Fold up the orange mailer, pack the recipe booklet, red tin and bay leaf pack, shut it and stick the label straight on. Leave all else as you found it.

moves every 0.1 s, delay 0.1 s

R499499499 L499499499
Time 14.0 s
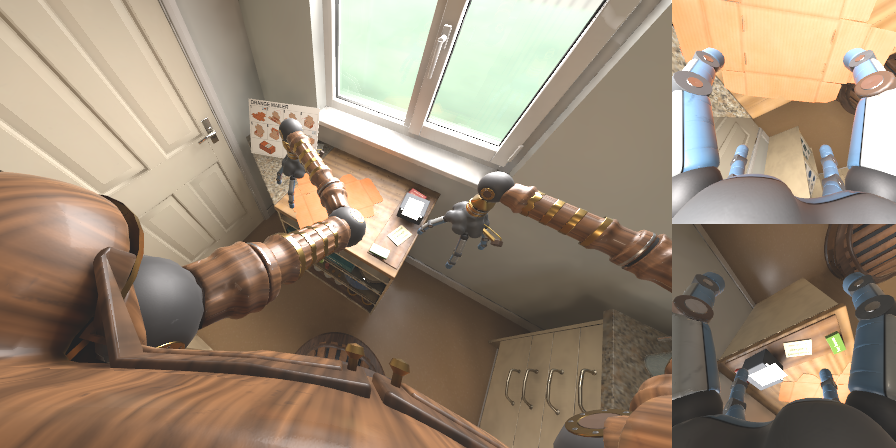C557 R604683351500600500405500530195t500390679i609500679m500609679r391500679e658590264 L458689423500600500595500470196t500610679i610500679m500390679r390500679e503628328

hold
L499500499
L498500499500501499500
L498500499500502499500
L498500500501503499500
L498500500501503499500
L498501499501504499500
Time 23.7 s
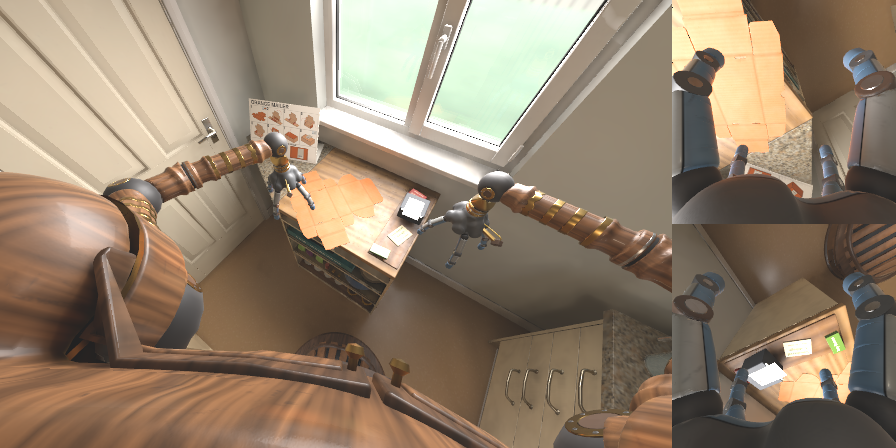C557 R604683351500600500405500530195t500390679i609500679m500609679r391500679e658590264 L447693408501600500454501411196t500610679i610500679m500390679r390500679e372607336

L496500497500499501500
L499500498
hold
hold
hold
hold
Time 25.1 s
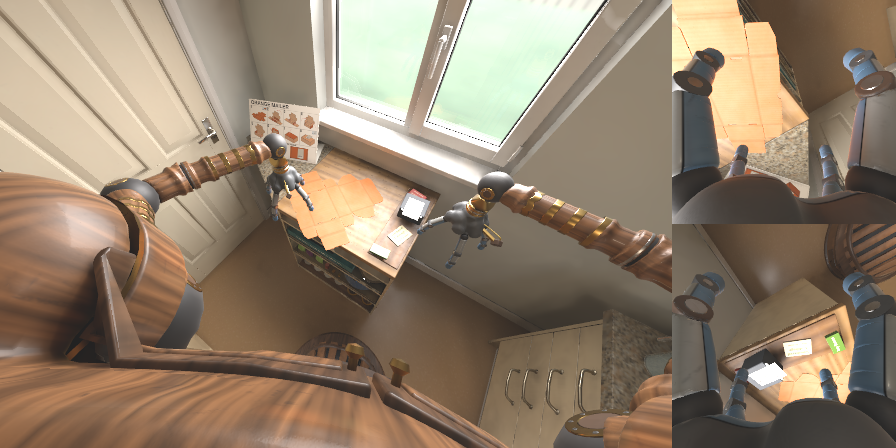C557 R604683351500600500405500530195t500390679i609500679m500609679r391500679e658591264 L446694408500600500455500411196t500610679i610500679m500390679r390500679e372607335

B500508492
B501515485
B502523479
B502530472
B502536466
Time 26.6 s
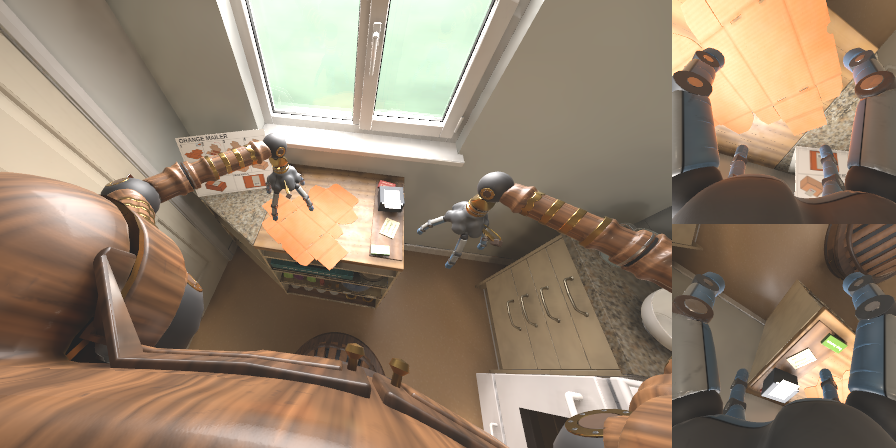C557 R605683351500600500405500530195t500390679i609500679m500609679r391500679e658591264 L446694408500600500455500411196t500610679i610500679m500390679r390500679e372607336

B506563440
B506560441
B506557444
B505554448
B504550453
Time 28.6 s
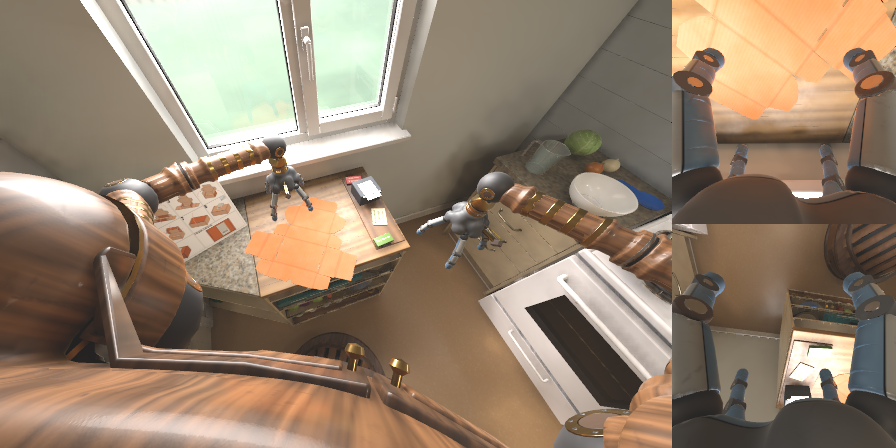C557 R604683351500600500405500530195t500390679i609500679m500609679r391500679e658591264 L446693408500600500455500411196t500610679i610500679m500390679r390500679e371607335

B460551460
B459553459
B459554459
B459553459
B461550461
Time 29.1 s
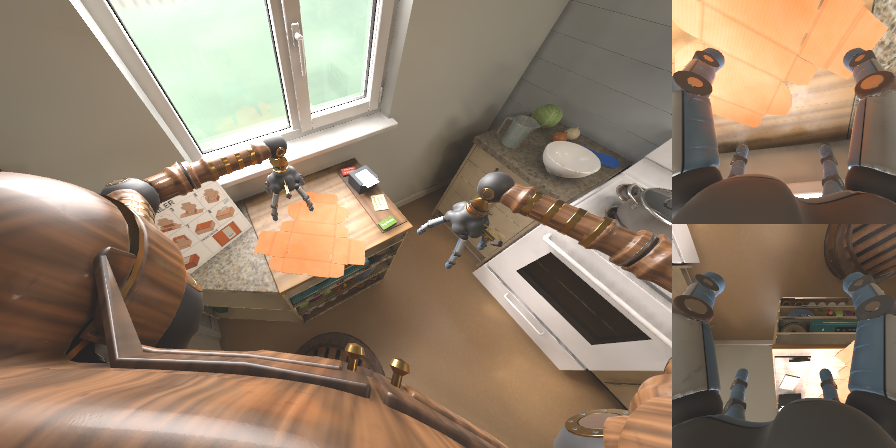C557 R604683351500600500405500530195t500390679i609500679m500609679r391500679e658591264 L446693408500600500455500411196t500610679i610500679m500390679r390500679e372607336

B463547464
B467542467
B471537471
B476530476
B481523482
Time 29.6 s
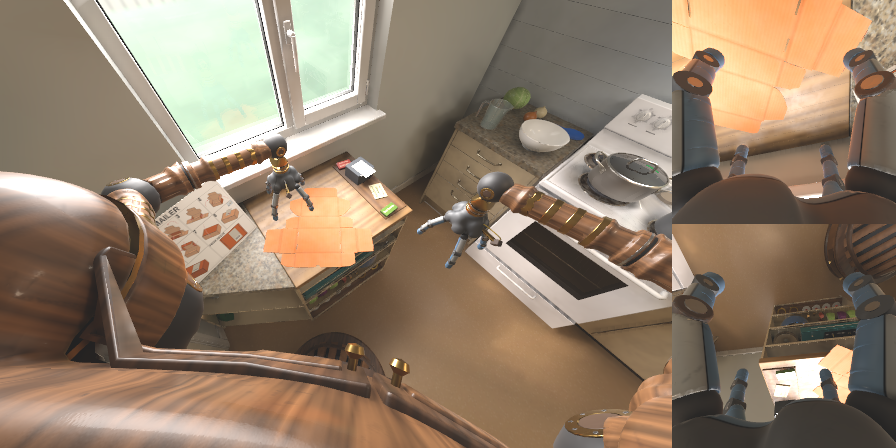C557 R605683351500600500405500530195t500390679i609500679m500609679r391500679e659591264 L447694408500600500455500411196t500610679i610500679m500390679r390500679e373607336

B487515488
B494507494
hold
hold
hold
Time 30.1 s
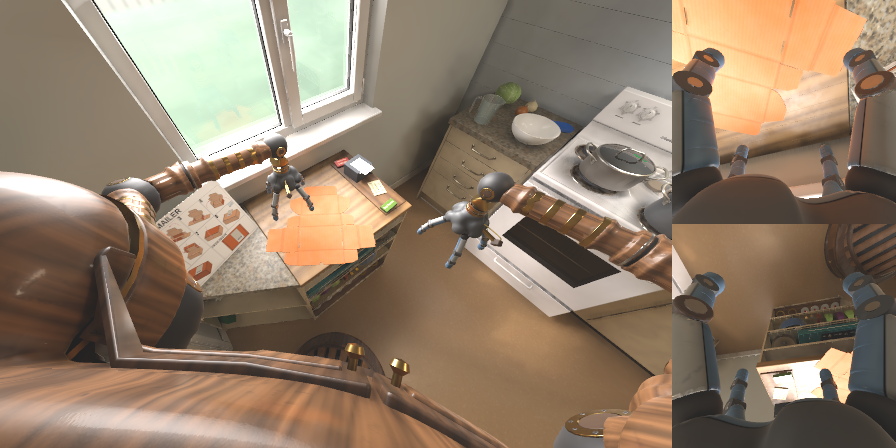C557 R605684351500600500405500530195t500390679i609500679m500609679r391500679e658591264 L446694408500600500455500411196t500610679i610500679m500390679r390500679e372607336

hold
hold
hold
hold
hold
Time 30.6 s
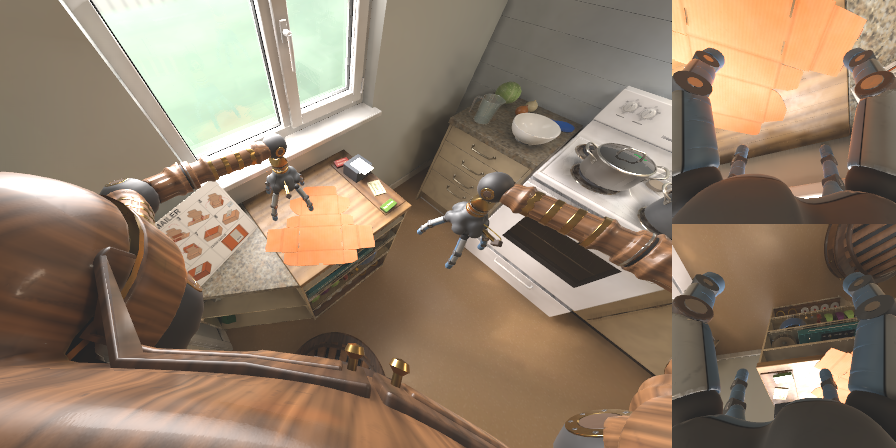C557 R605683351500600500405500530195t500390679i609500679m500609679r391500679e659591264 L446694408500600500455500411196t500610679i610500679m500390679r390500679e372607335

hold
hold
Lt500503499i503500499m500497499r497500499
Lt500511494i511500495m500489495r489500495
Lt500521486i521500488m500479488r479500488
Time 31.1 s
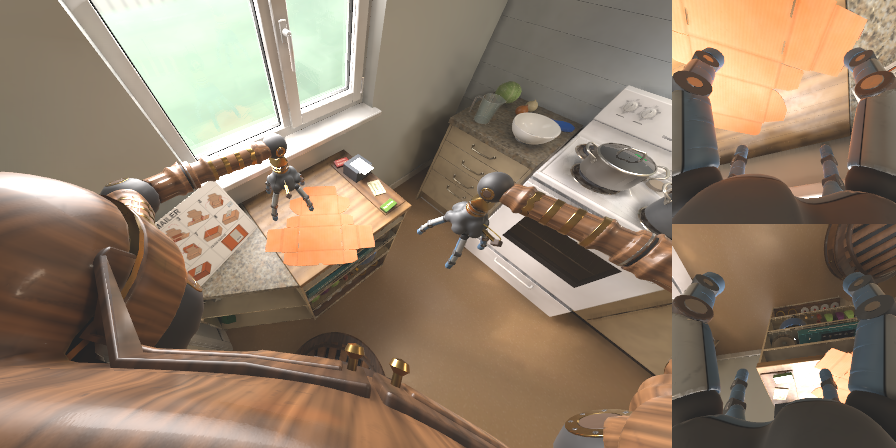C557 R604683351500600500405500530195t500390679i609500679m500609679r391500679e658591264 L446694408500600500455500411196t500613677i613500678m500387678r387500678e372607335

Lt500522483i524500485m500476485r476500485
Lt500516486i519500487m500481487r481500487
hold
Lt500503497
hold
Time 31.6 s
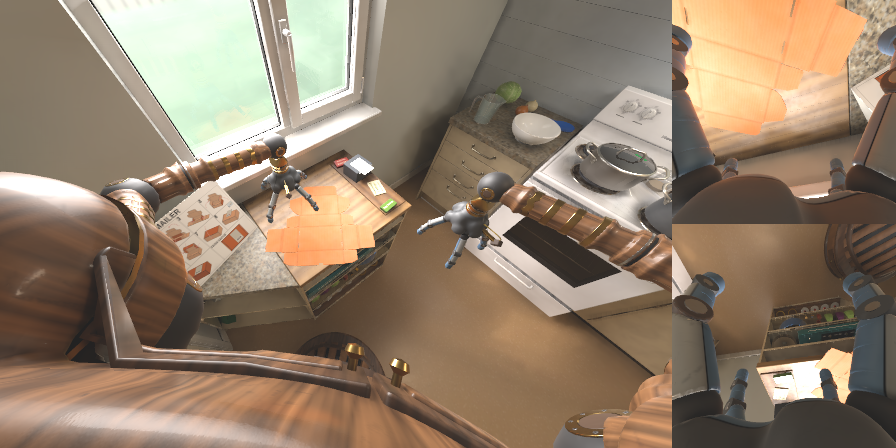C557 R604683351500600500405500530195t500390679i609500679m500609679r391500679e658591264 L446694408500600500455500411196t500637659i638500662m500362662r362500662e372607335

hold
Rt500497499i503500499m500503499r497500499
Rt500489493i511500494m500511494r489500494
Rt500480487i521500488m500521488r479500488
Rt500476483i525500485m500525485r475500485
Rt500483486i519500487m500519487r481500487
Rt500490492i511500492m500511492r489500492
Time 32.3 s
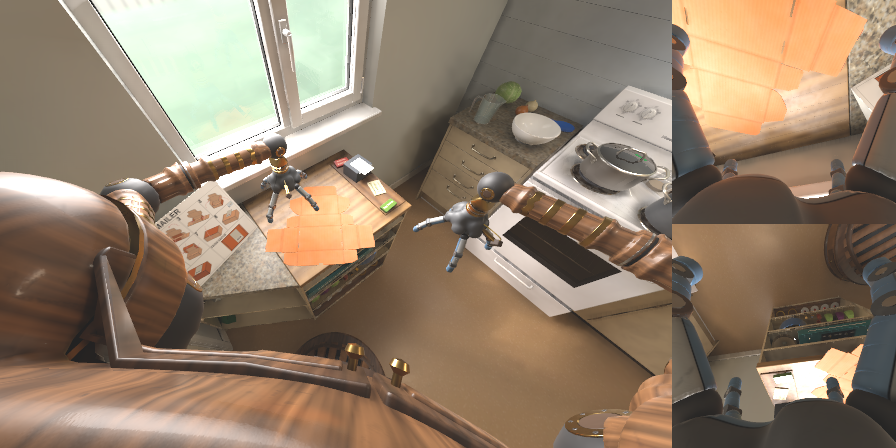C557 R604683351500600500405500530195t500365662i634500665m500634665r366500665e658591264 L446694408500600500455500411196t500637659i638500662m500362662r362500662e372607335

Rt500498497
hold
hold
R500502499 L500501499
R500507499e499509503 L500507499e503508502
R500514498e499516503 L500514498e503516503
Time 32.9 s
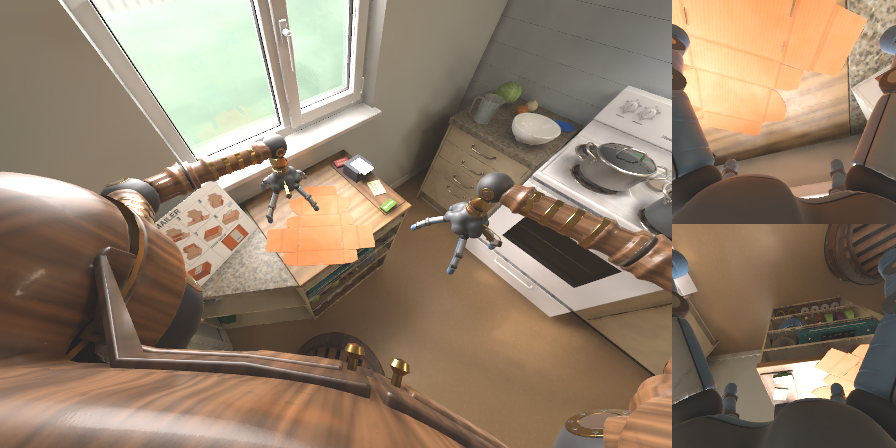C557 R604684351500600500405500530195t500363659i638500662m500638662r362500662e658591264 L446694408500600500455500411196t500637659i638500662m500362662r362500662e372607335

R500520499e499522502 L500521499e503522502
R500525499e498524503 L500525499e504524502
R500525499e498524503 L500524499e504524502
R500521499e499523502 L500520499e503522502
R500519498e499521502 L500518499e502520502
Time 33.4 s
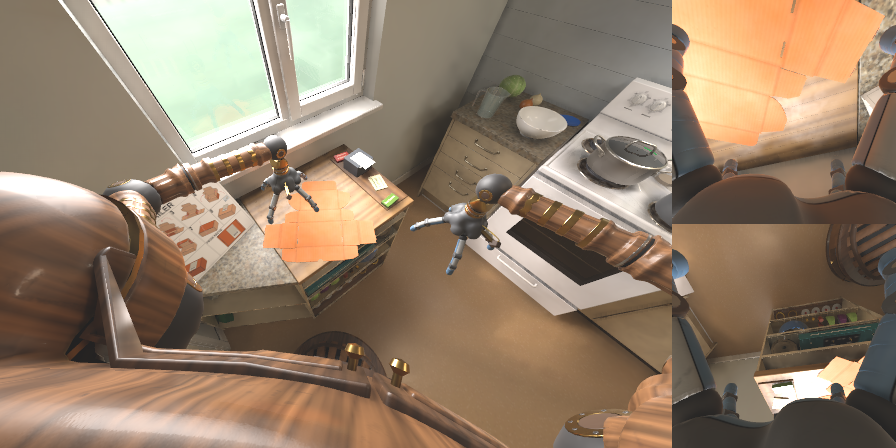C557 R604685351500600500405500530195t500363659i638500662m500638662r362500662e658592264 L446695408500600500455500411196t500637659i638500662m500362662r362500662e372608335

R500519498e499521502 L500519498e503520503
R501520499e499521503 L500520499e503521502
R500519499e499521503 L500519499e503521502
R500519499e499521503 L500519499e503520502
R500519499e499521502 L500519499e503520502
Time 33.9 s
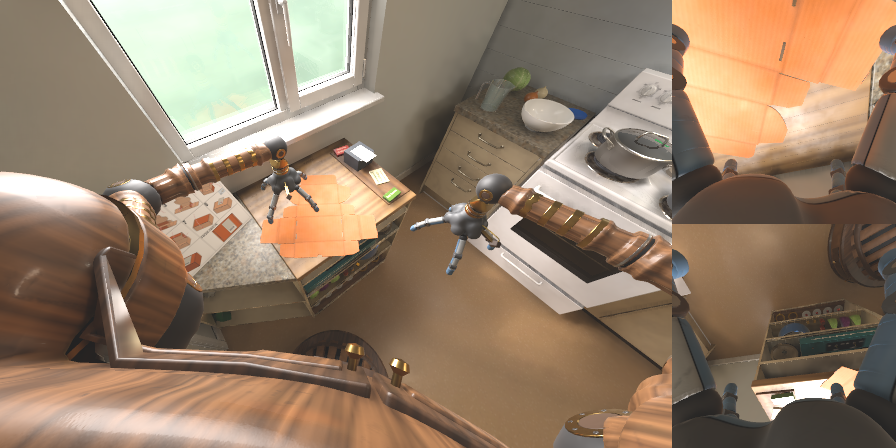C557 R604685351500600500405500530195t500363659i638500662m500638662r362500662e658592264 L446695408500600500455500411196t500637659i638500662m500362662r362500662e372608335

R500519499e499520502 L500518499e503520503
R500516499e499519503 L500515499e502519503
R500510499e500515503 L500510499e501515503
hold
hold
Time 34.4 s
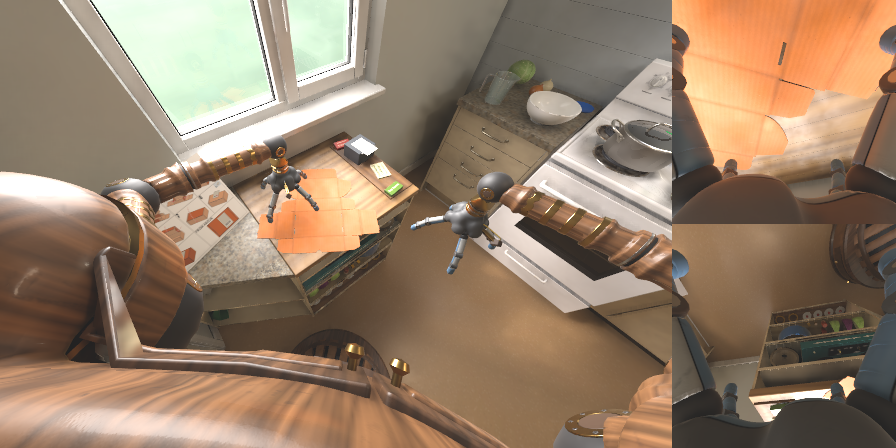C557 R604683351500600500405500530195t500363659i638500662m500638662r362500662e658590264 L446693408500600500455500411196t500637659i638500662m500362662r362500662e372606335

hold
hold
hold
R496499497500502504500 L501506498
R491498495500504508500 L501513496
R487497494500505511500 L501517496500501500500
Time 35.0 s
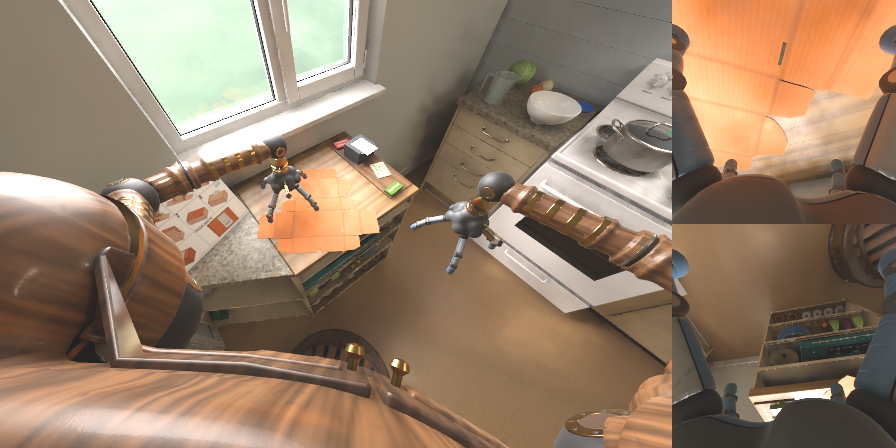C557 R603683350496600500405496532195t500363659i638500662m500638662r362500662e659592262 L446695407500600500455500411196t500637659i638500662m500362662r362500662e372608335

R484496492500506514500 L500517496
R482495492500507516500 L501516495
R482495492500508517500 L500514496
R481496492500508517500 L500508498
R481496492500507517500e496523479
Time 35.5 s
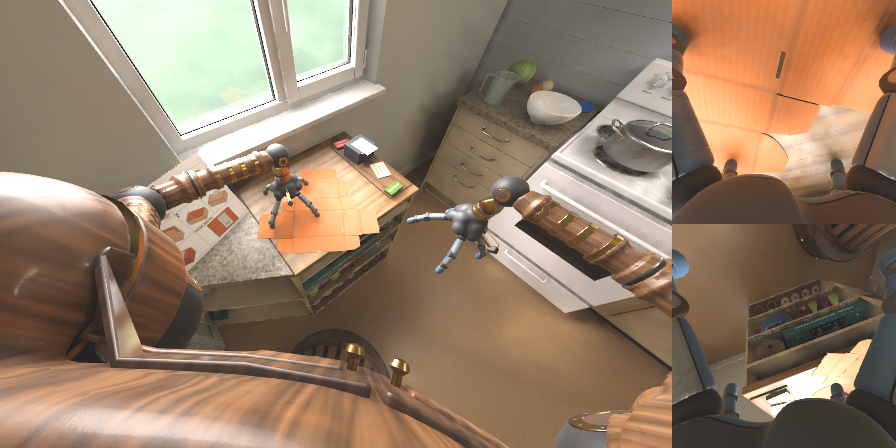C557 R593681347469595502415471544195t500363659i638500662m500638662r362500662e658604250 L446703406501600500454501411196t500637659i639500661m500362661r362500662e373612333

R480496492500507517500e495524479 L504503498499502501500
R481496492500508517500e493526477 L509503496500504501500e507498509
R481496492500508517500e491528477 L514503494500507501500
R481496492500507517500e489528477 L517502493499508501500
R481497492500507517500e486530477 L519502493500509501500
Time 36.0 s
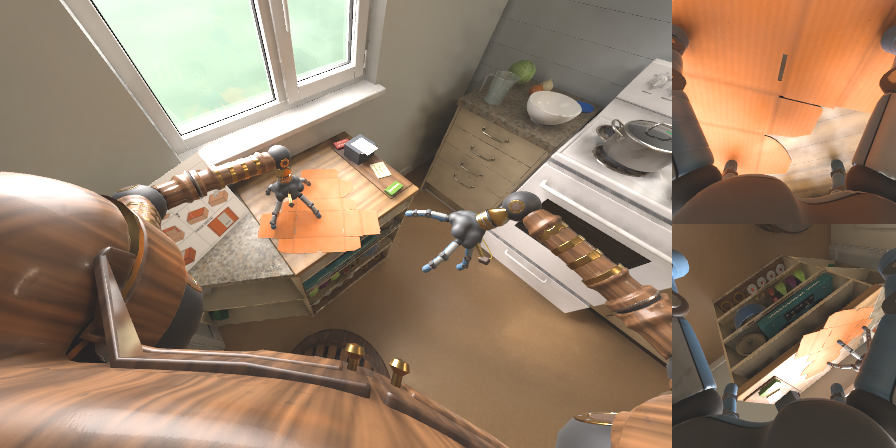C557 R581678344442581509435448555195t500363659i638500662m500638662r362500662e655617237 L450703406501600500448501414196t500638658i638499661m499361661r361500661e375611336

R481497492500507517500e484530476 L520503492500510501500m502501501
R481496492500508517500e483529476 L520502492500510501500t500498501
R480496492500508517500e481529476 L520502492500510502500
R480497491500507517500 L520503493500510501500i500501500m502502501
R480497491500507517500 L519503493500509501500r501500501
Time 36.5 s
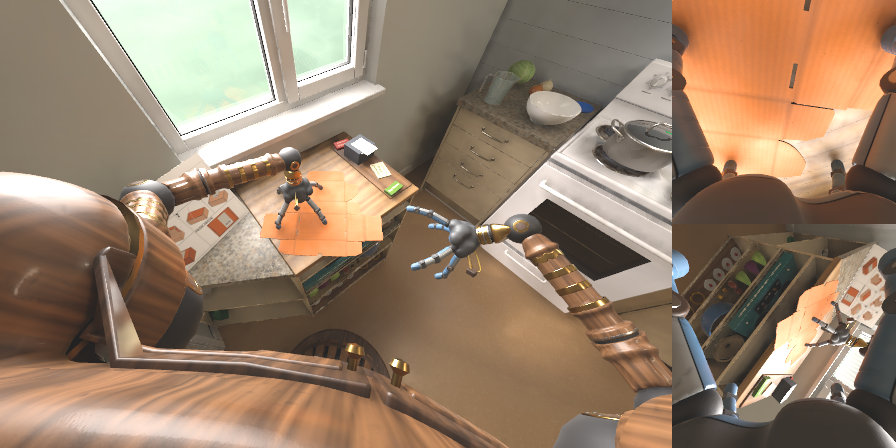C557 R570676340422559519463431562195t500363659i638500662m500638662r362500662e645633223 L460704402501600500435501424196t500637659i638500661m500360661r361500661e379611340

R480497492500507517500 L520502492500509501500m501503502
R479497492500507517500 L520502492500510501500i499501500
R480496492500508516500 L519503493500510502500r502499501
R480496491500508516500 L520503493500510502500
R479497491500507517500e469522478 L520503492500510501500m502502501
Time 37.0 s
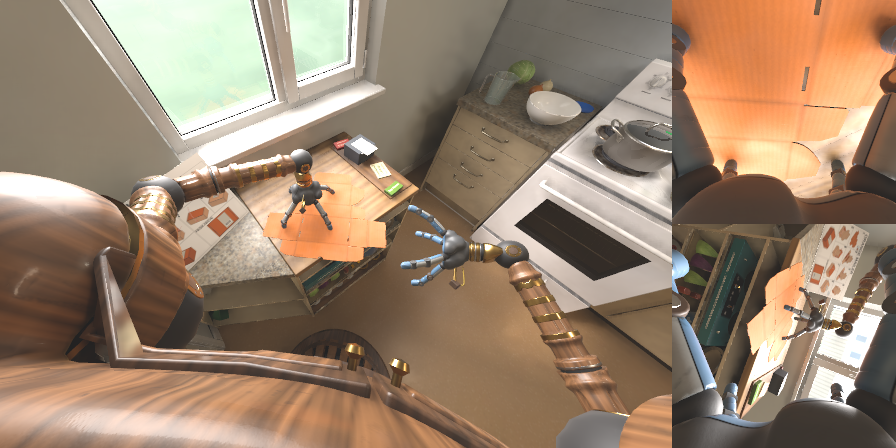C557 R558673337411533532496424565195t500363659i638500662m500638662r362500662e628649209 L470704400501600500424501436196t500637659i636501662m500362661r361500661e385611344

R479497491500507517500e476515481 L520503492500510501500i502500499
R480497492500507516500e484508482 L520503492501510502500
R481497493500506515500e487506484 L519503492501510502500i503499499
R485497494500505512500e489504488 L517503493500508501500i502499499
R489498495500504509500e492503492 L513503494500506501500m501500500
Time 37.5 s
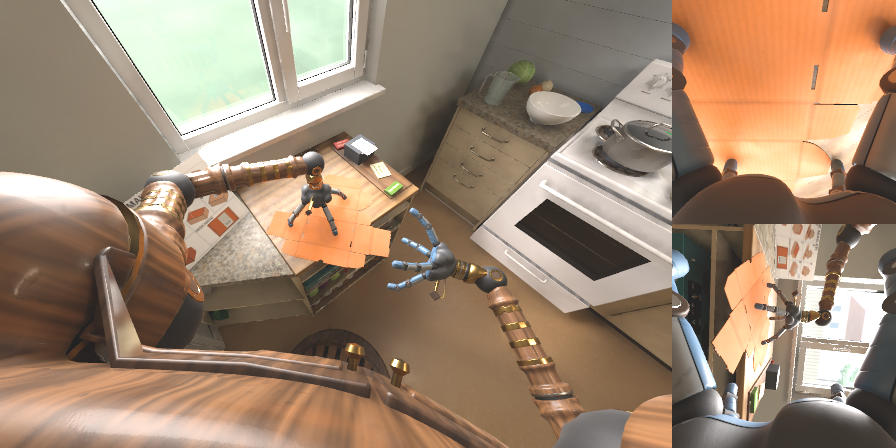C556 R547670334410506544527428564195t500363659i638500662m500638662r362500662e618654199 L480703397501600500414501449196t500637659i639501661m501363662r362500662e390611348

Re496502496 L508503496500504501500
R498500498 Li499499501
hold
Li498499501m500499500
Lt500499501
Li497499501
R500499499 L501503498500501501500i497499501
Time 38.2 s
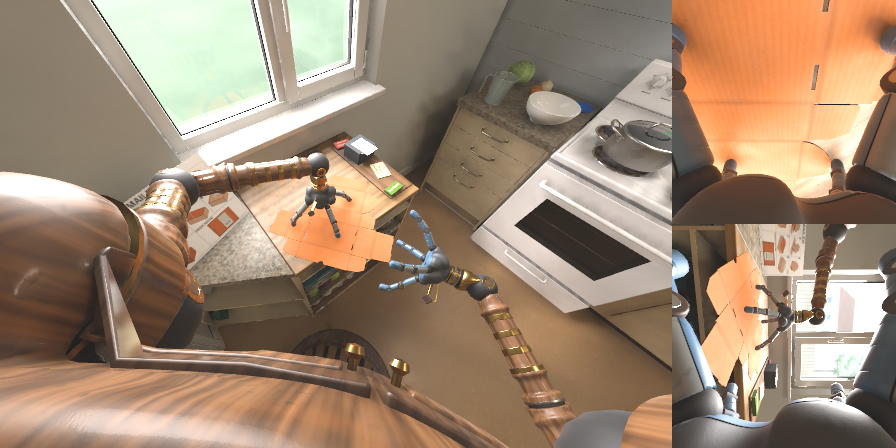C556 R545670333411500546532429563195t500363659i638500662m500638662r362500662e617654198 L483704396501600500412501452196t500637659i638500661m500361661r362500662e392611349

Lt500499501i498499501m500501500
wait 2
L499493500500499501500i498500501
L496485501500497501500e498490504
R500499498 L489487505500492501500i500501500
L483495507500488501500t500501499i501500499r499500499
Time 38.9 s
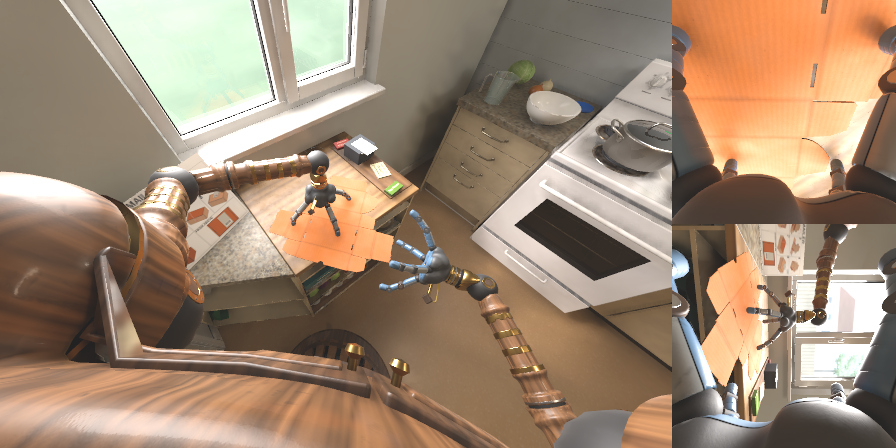C557 R545670333411501546532429563195t500363659i638500662m500638662r362500662e617654197 L481700396500600500414500449196t500636659i636499662m500363662r363499662e390608349

L480499508500486500500i502500499
L482501508500486500500
L487510505500490500500
L494517502501495500500
L498512500
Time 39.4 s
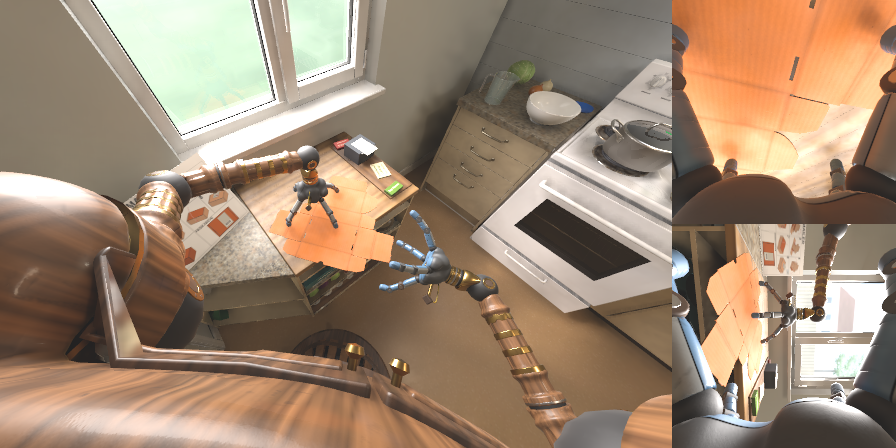C557 R545670332411501546532429563195t500363659i638500662m500638662r362500662e617654197 L473703400500600499427500431196t500637658i638500661m500363662r363499662e387612345

L500504499500500501500
L504504496499503502500m498498499r498501499
L510504493500507501500t500499501i499500501
L517503489500510501500e511497509
L521502486500513502500i499501501
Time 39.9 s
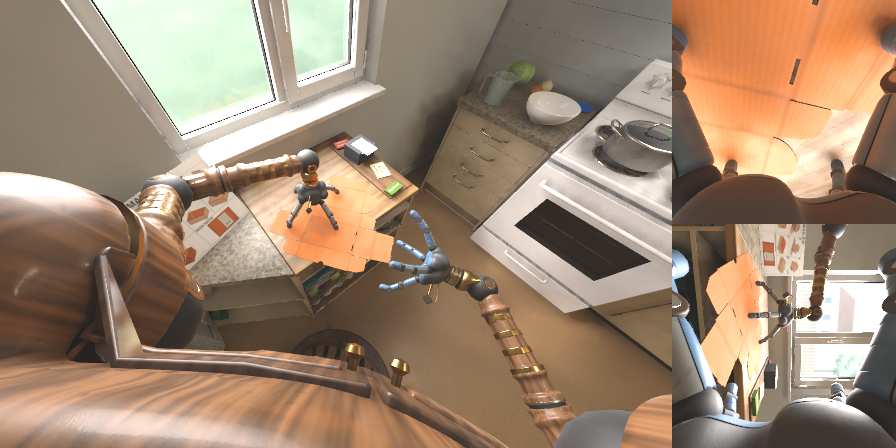C556 R545670333411501546532429563195t500363659i638500662m500638662r362500662e617654197 L476704400502600500424501435196t500638658i639499661m499361661r361501661e388612346

L523502485500515502500i498502501
L522502485500515501500m502501501
L520502486500513501500r501499501
L515502489501510501500t500498502m502502501
L509502493501506501500m502502501r502499501
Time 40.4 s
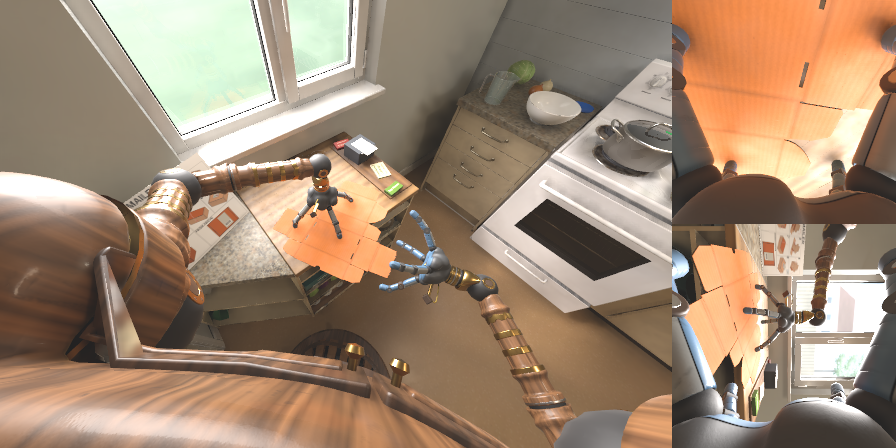C556 R545670333411501546532429563195t500363659i638500662m500638662r362500662e617654197 L486704393501600499411501455196t500637658i637501662m499360660r360500661e394611350

Lm502503501
Lt500498501m502502501
Lr502500501
R499501500 Li501499500
R493508503501500501500e502501508 Lt500498501
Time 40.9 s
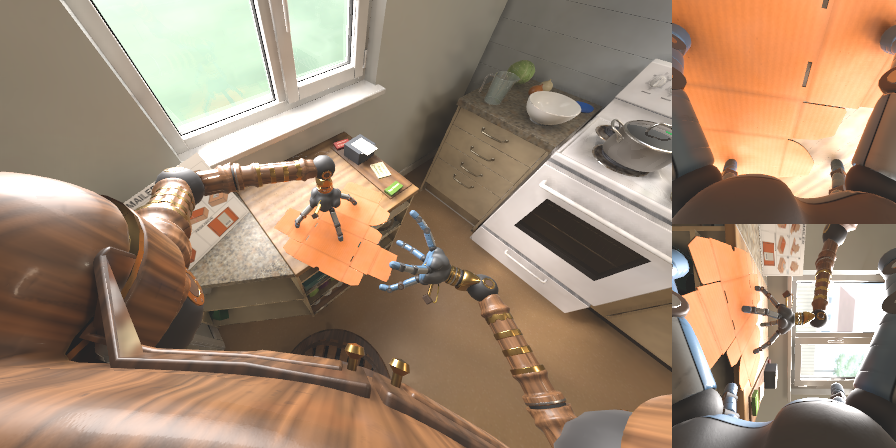C556 R545670333411501546532429563195t500363659i638500662m500638662r362500662e617654198 L488703392501600500410501457196t500637659i637501662m500362662r362500662e394611350

R486516507501501502500e504501514
R480523510501501502500e504502520 Li500499500
R476527512501501502500e503504524 Lm501500500
R472521513e500505525 Li499499500r499500500
R472510513e496506522
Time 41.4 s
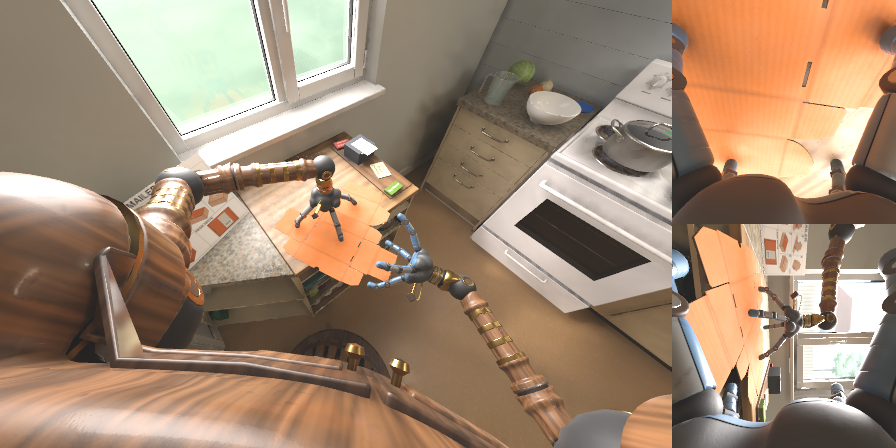C557 R534681339412496547535429561195t500363659i638500662m500638662r362500662e618656208 L488703392501600500410501457196t500637659i639500661m500362661r362500662e394611350

R478494510e501501515
R486482507499501498500e510495510
R491475504499501497500e515491508 Lr501500500
R491473504499500498500 Li500499500
R487475505
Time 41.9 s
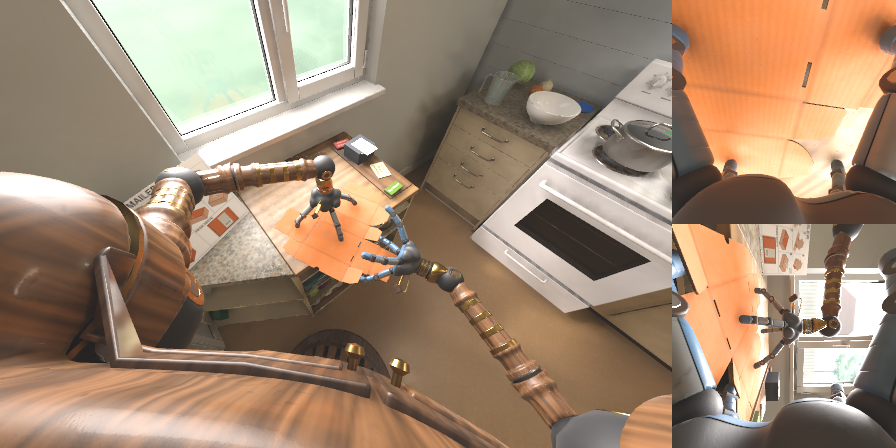C556 R526673343412499547533429562195t500363659i638500662m500638662r362499661e623653214 L488704392501600500410501457196t500637659i638500662m500362661r362500661e394611350

R484479507 L500502498r501500500
R481484509e495504514 Lm501501501
R477489510t500502501e491508516
R476496511r500502500
R477503512 L501502498500501501500
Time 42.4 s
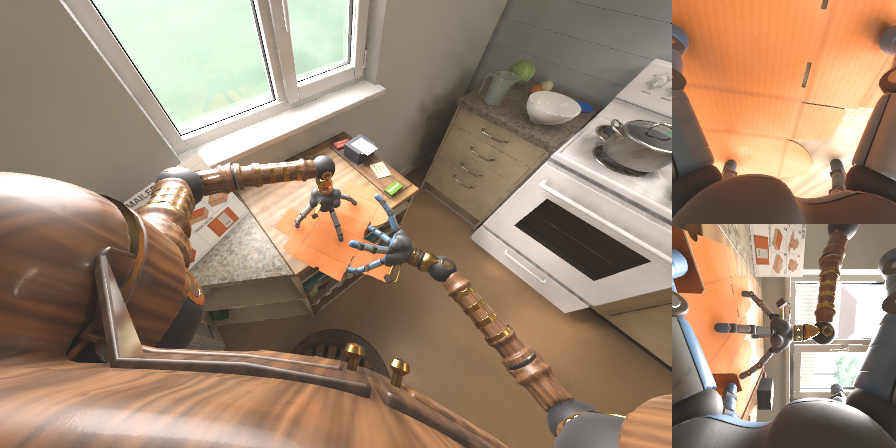C557 R515666349411500547533429562195t500363659i638500662m500638662r362500661e622655222 L488703392501600500410501457196t500636659i638500661m500361661r363500662e394611350

R479510511 Lr499501499
R481515509 Lt500499501m501502501r498500499
R484516507 Lr498500499
R488515505 Lr498500499
R493510502r501499500 Lm501502501
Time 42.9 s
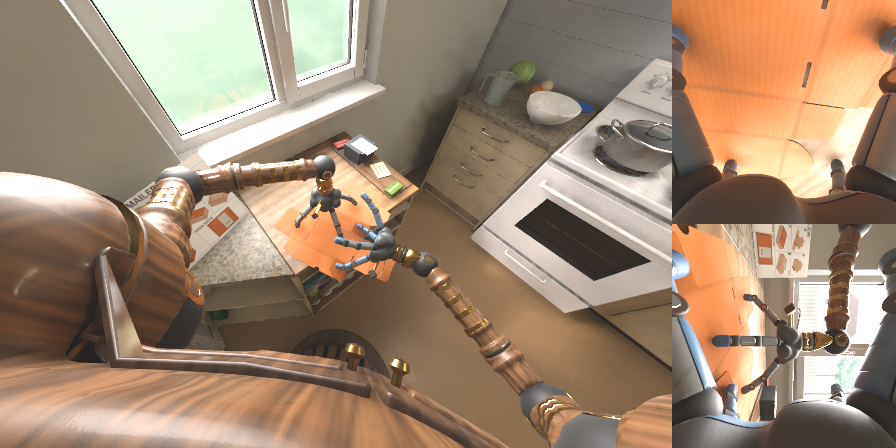C557 R506673354412500547533429562195t500364659i638500662m500638662r362501661e613660228 L488703392501600500409501458196t500636659i638500661m500362661r361500661e395611350

L500502498t500499501
Rr500497500 Li499500500
Rr498497499
Rt500499500 Lr501500500
Rt500499499r497497498
Rr497497498 Li501500500
R500500499t500498499r496497498
Rt500498499 Lt500499500i501500500
R501499499r496497497
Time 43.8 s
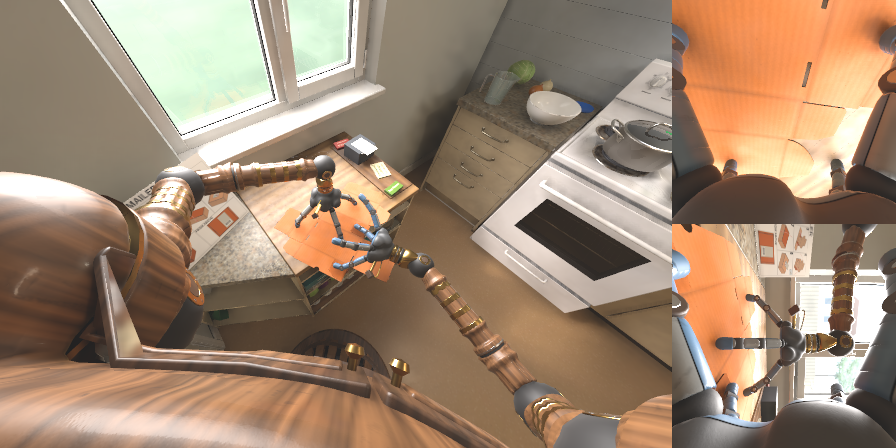C557 R505674354412499547533429562195t500364659i638500662m500638662r363501663e612661228 L488703392501600500409501458196t500637659i639500661m500362662r363500662e394611350

R504491497 Li499500500
R508480495499500500500r496497496 Lr498500499
R516471491499500499500t500499499e530480499
R525468487499500498500r498500499e539473497 Lt500500501
R535474486499500495500t500500501r499502500e543468494
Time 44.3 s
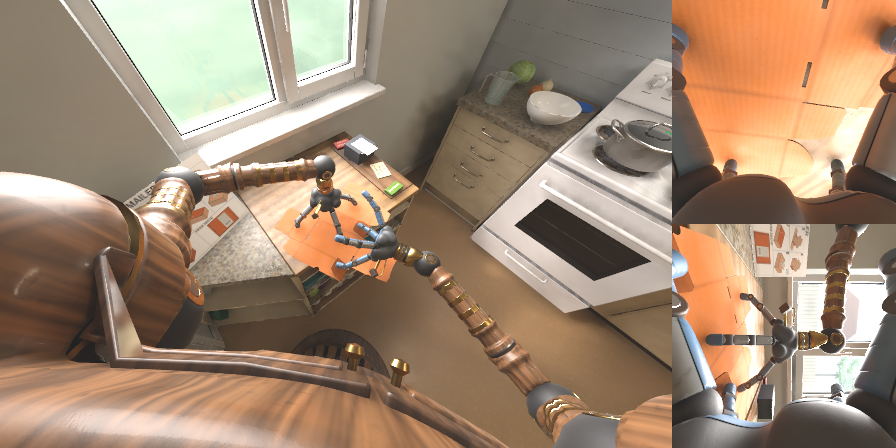C557 R510665352412501547532429563195t500362658i638500662m500638662r362497662e625653227 L488704392501600500409501458196t500637659i638500661m500362662r361500661e395611350

R541483489500499491500t500501501r500502500
R542493499503499488500r502502501
R539501508505498487500
R530503510505498489500 Lr501499501
R521502508504499492500 Li500499500
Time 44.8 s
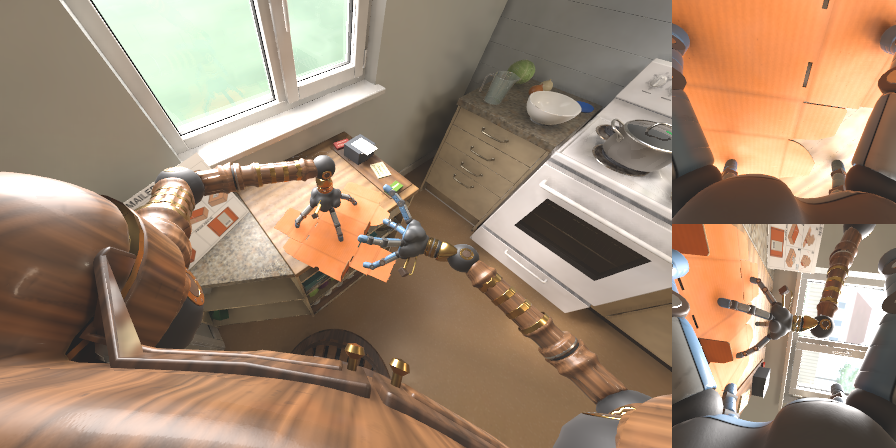C557 R531660351413517546517422560195t500363659i638500662m500638662r362500662e642637226 L488703392501600499409501458196t500637659i638500662m500362662r361500661e394611350

R510501504502500496500e506492506 Lm501501501
R503500501 Lt500499501r502500501
Lt500499500
Lt500499500m501501501
Lt500499500
hold
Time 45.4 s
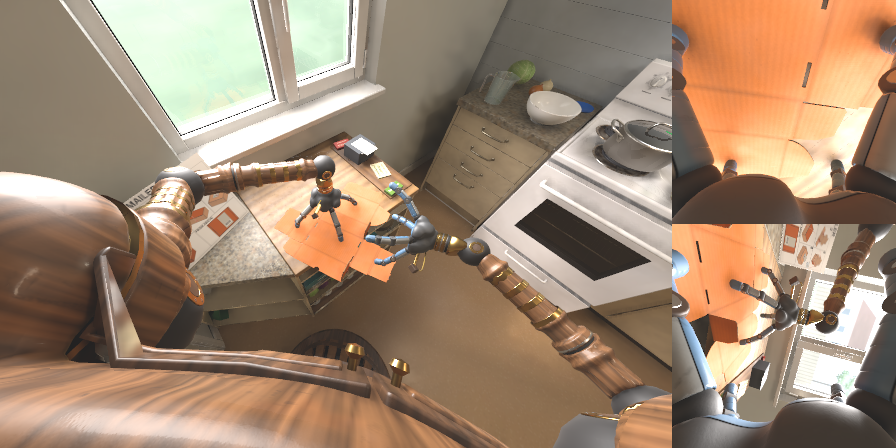C557 R535661352414520546512420559195t500363659i638500662m500638662r362500662e644634227 L488703392501600500409501458196t500636659i638500661m500361661r362500661e394611350

Rt500507506i496500504m500496504r505500504
Rt500538524i476501516m500476516r525501516
Rt500577531i433503529m499433529r567502529 Lm501502501
Rt500609518i412505525m499412525r589503525 Li499500500
Rt500621485i420504513m499420513r582503513
Rt500591471i452503502m500452502r548502502 Lm502502501
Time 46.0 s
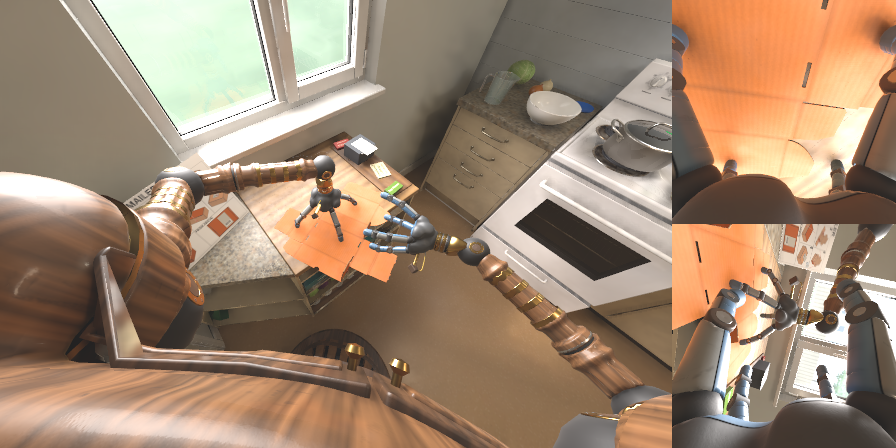C557 R535661352414520546513420559095t500456691i571504691m499571691r430502691e643635227 L488703392501600500409501458196t500637659i638500662m500362661r362500661e394611350

Ri479501499 Lr501501500
Rt500516489i492500498m500492499r506500498
Rt500497502i484498489m500484489r516499488
Rt500484511i490496470m501490470r509497471 Li501500500
Rt500478514i495495451m501495450r500497451
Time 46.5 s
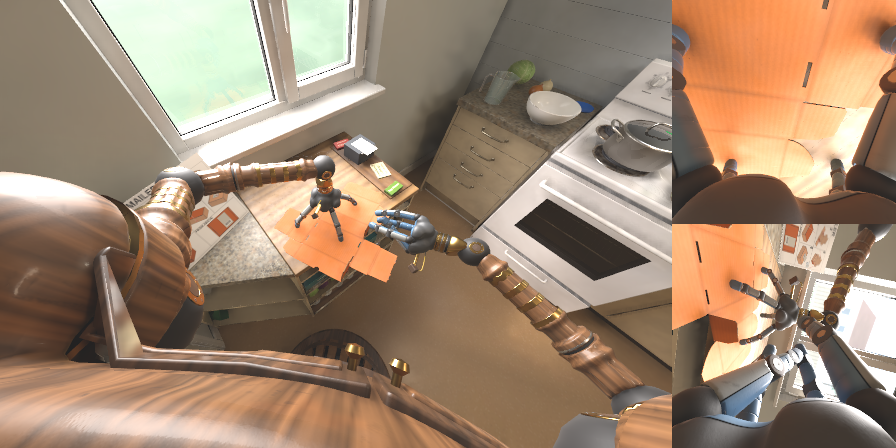C557 R535661352414520546513420559000t500523665i528504685m499529686r473503684e643635227 L488703392501600500409501458196t500637659i638500662m500362662r363500662e394611350

Rt500482512i506497455m501505451r491498457 Lr499500499
Rt500485509i511498475m501501467r490499474 Li499500500
Rt500493503m500507490r496499488 Lr498500499
Ri506500497m500504496r496500495 Lm500501500
Ri503500496 Lr498500498
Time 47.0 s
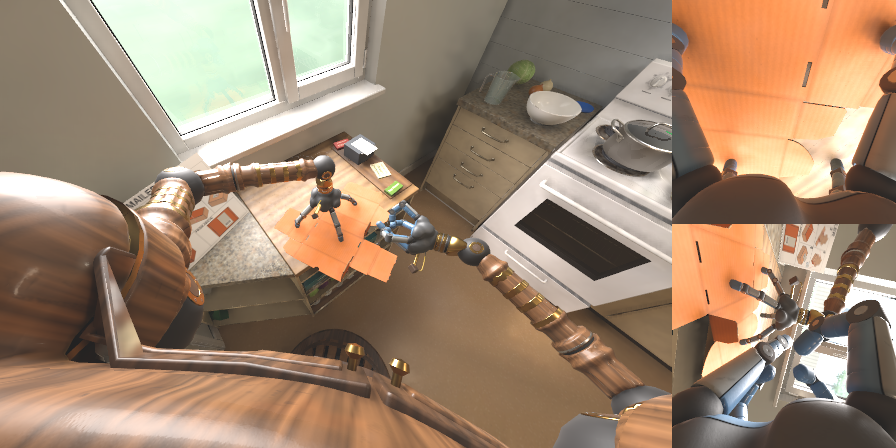C557 R535661352414520546513420559011t500502677i532500637m500533636r468500634e643635227 L488703392501600500409501458196t500637659i638500662m500362662r363500662e394611350

R502503502501499498500t500499501i502500496 Lm501500500
R508508508502498494500 Lm501500500r499500499
R514513514503496490500
R519518520505495487500 Lm501500500r497500498
R522521524506494485500e507484532
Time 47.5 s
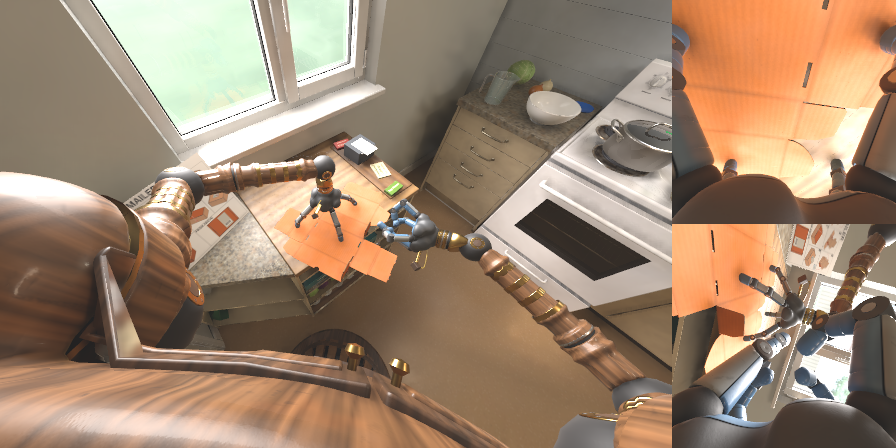C557 R540666357414528543501417556015t500500679i534500632m500534632r466500633e645631234 L488703392501600500409501458196t500637659i638500662m500362662r363500662e394611350

R523523525506494484500 Lr497499498
R524523526505494483500 Lt500500501
R524523525505494483500
R524522525506494482500e505480534 Lr499500499
R523522525506495483500e503479534
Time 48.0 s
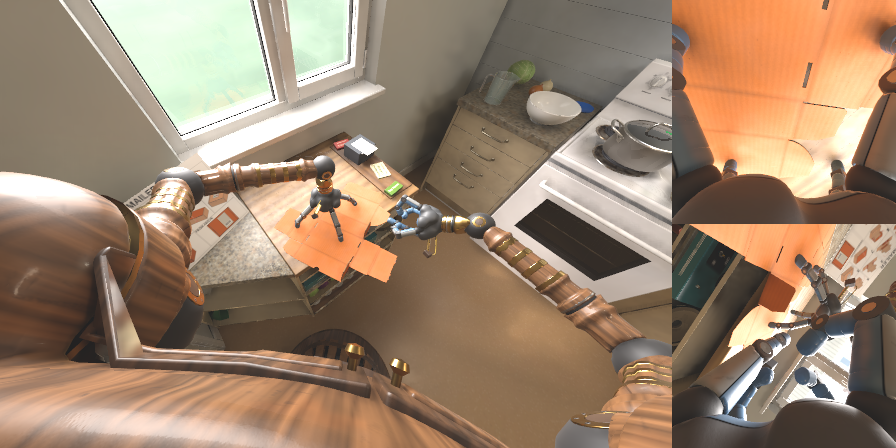C557 R553680371421548537470416545015t500500679i534500632m500534632r466500633e648623251 L488704392501600499409501458196t500637659i638500662m500362662r361500661e394611350

R522523525506495483500e500481533 Li501500499
R521526524505494483500e497484533 Lr500500499
R514530520503495484500e493488533 Lt500499500r500500499
R503535515501498486500e489493532 Lr499500500
R490535511499500489500e486495532
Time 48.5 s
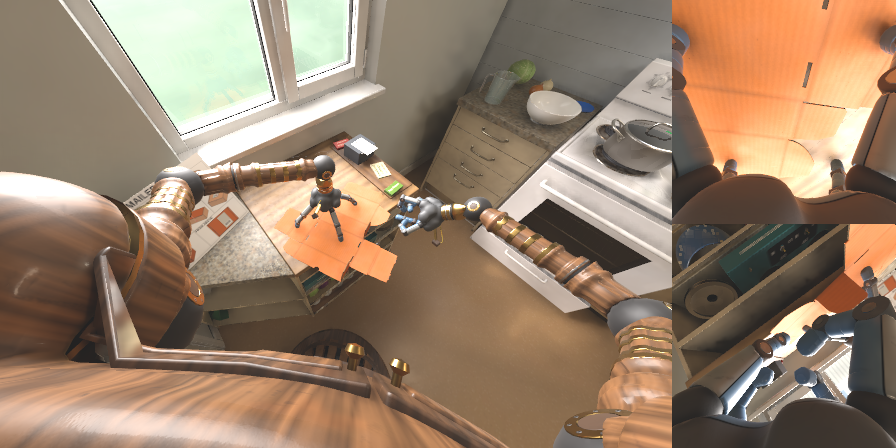C557 R564695383434567534442426533015t500500679i534500632m500534632r466500633e646616268 L488703392501600500409501458196t500637659i638500662m500362662r363500662e394611349

R480529510498500492500e483498533 Lr498500499
R477514510498501495500e485496529
R479497508e491492522
R485482506 Lr501501500
R491475503 Lm500500501
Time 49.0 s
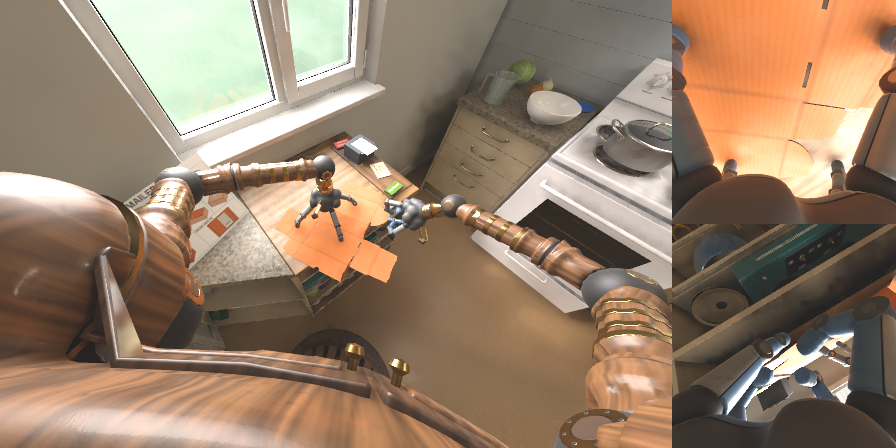C557 R555703389441574532435433535015t500499679i534500632m500534632r466500633e641612280 L488704391501600499409501458196t500637659i638500662m500362661r360500661e394611349

R492473503 Lr502501501
R488475505e499486512 Lm500501500r501500500
R483479508t500504498e495487517 Li501500499
R479484510t500505497 Lm500501500
R476490511t500506497
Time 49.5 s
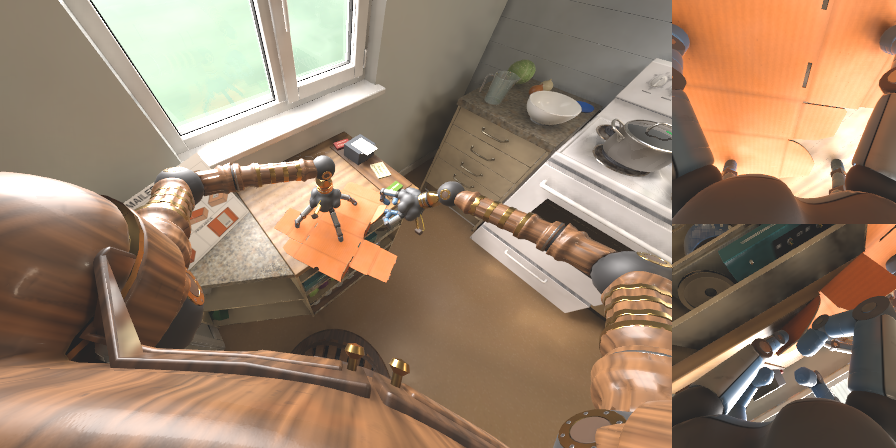C557 R548691392441574532435433536018t500496681i534500632m500534632r466500633e640604286 L488703392501600500409501458196t500637659i638500662m500362662r363500662e394611349

R475497511t500506496
R475504511t500505497e481504519
R478511511e479507519 Lr498499499
R482516509
R487519505 Li502500499
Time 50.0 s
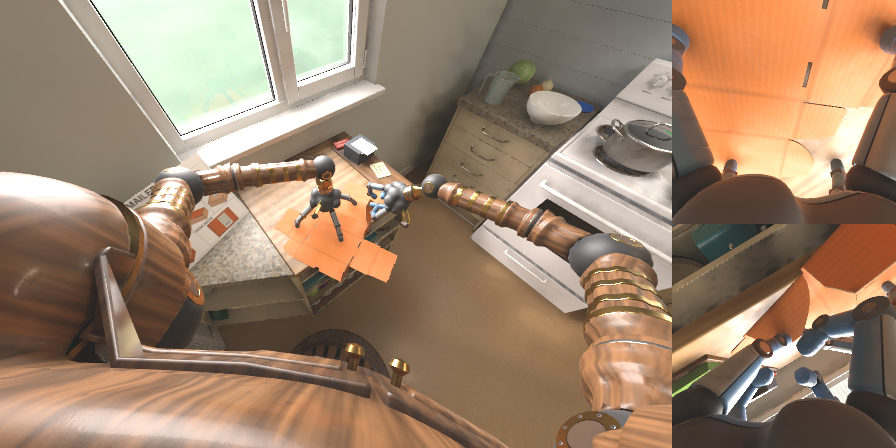C557 R536693399441574532435433535011t500503677i534500632m500534632r466500633e631607295 L488704392501600500409501458196t500637659i638500662m500362661r362500662e394611349

R492515502t500499501
R498507500t500498501
R500501499t500497502
Rt500496502 Li499500501
R500498499t500495503 Lr500501500
